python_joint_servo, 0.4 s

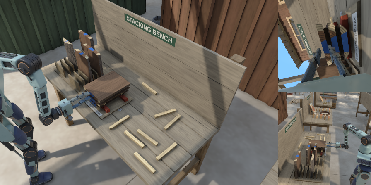R joints 38 80 -11 102 123 99 -86, 552 -210 132, 96 29 -1, -1 0 -100, 32. Torso joints 449. Base. Camera 421 -1276 1144, 31 65 -69, 90 -43 1
arm.servo_j([0.670, 1.398, -0.184, 1.783, 2.146, 1.733, -1.499])
arm.gripper.move(0.032)
torso.move(0.449)
base.move(0.000, 0.000, 0.000)

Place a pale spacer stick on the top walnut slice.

arm.servo_j([0.548, 1.047, -0.231, 2.090, 2.163, 1.477, -1.445])
